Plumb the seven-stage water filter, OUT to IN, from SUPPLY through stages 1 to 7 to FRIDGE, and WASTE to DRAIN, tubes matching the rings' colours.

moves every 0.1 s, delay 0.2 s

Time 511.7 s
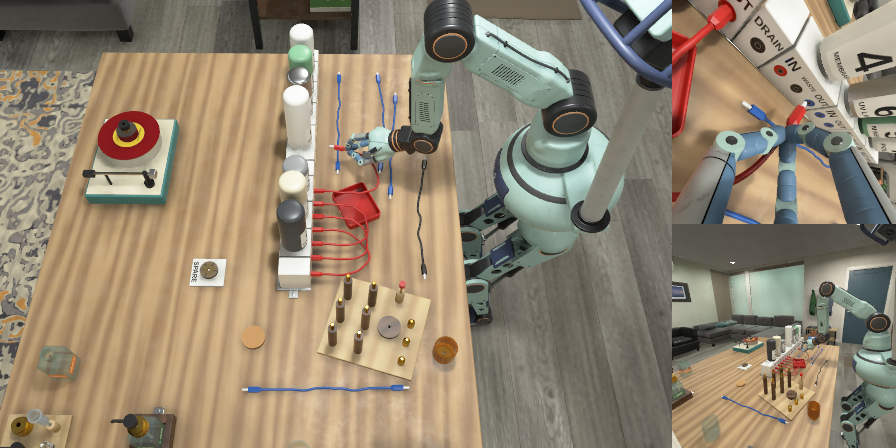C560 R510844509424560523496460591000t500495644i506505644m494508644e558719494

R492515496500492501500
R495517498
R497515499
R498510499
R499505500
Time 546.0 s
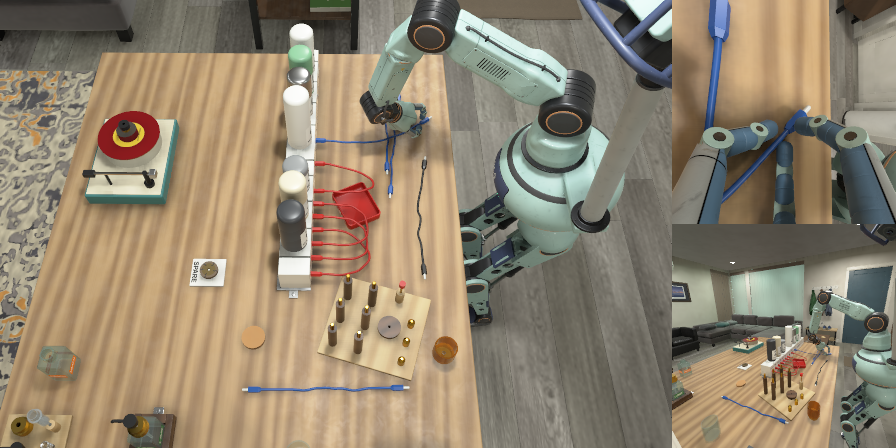C560 R561861548555574539580467450018t500486645i518510647m487509646e554731514

Rt500502501i496497500m504497500
Rt500502501i495497500m503497500
Rt500503501i495497500m504496500
Rt500504501i495497500m500498500
R502498500t500499500i495497500m500498499
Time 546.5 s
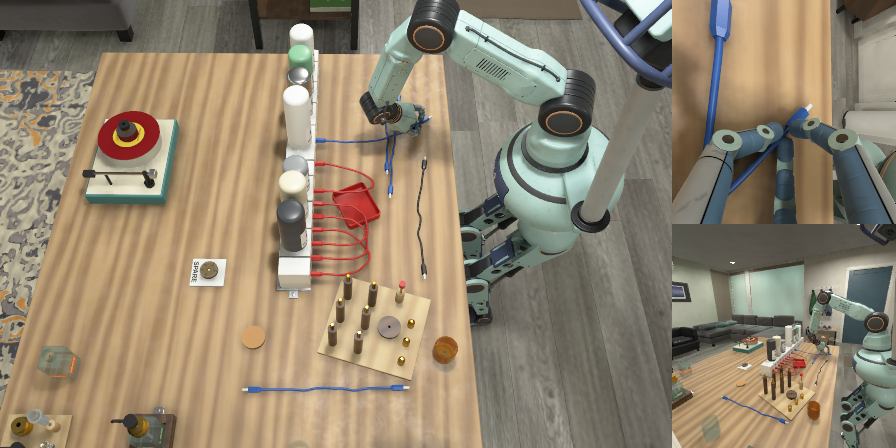C560 R561861548555574539580467450008t500490646i512507647m491507647e553732513

R502493500i495497500
R501485500i495497499
R500478500i494497500
R500473500i494497499
R500472500t500514493i482490487m519488488
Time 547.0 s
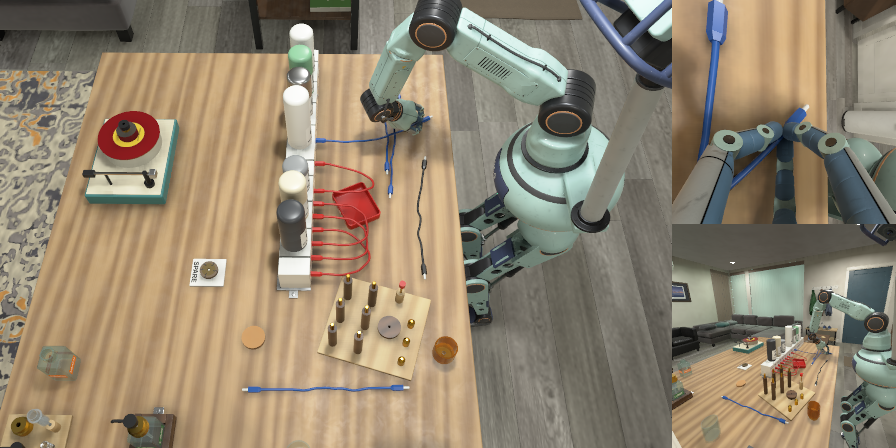C560 R562858548555574538580467450004t500489647i506503647m490507648e555729513

R500476500t500528482i468482468m534480470
R500482500t500536471i461478449m542476453
R500490500
hold
hold
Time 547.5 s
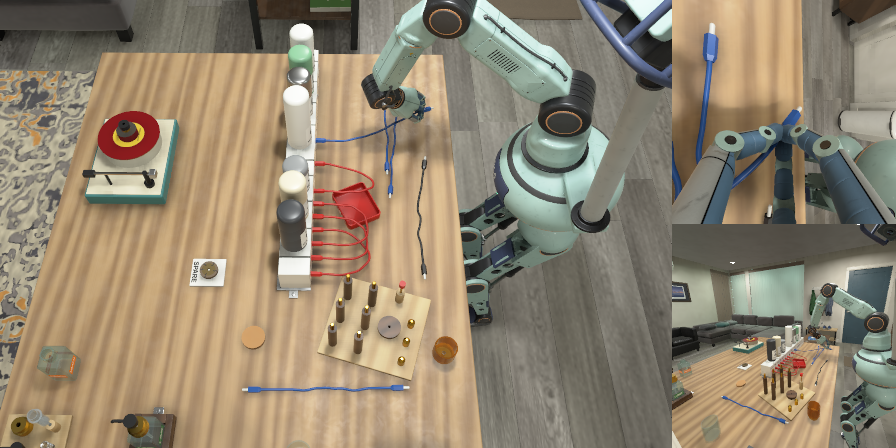C560 R561845548555575538580467450000t500492646i502501647m492504646e561718511

hold
Rt500513493i487492488m514492490
Ri499499497m515492489
Ri499499496
Ri497497494m515491488
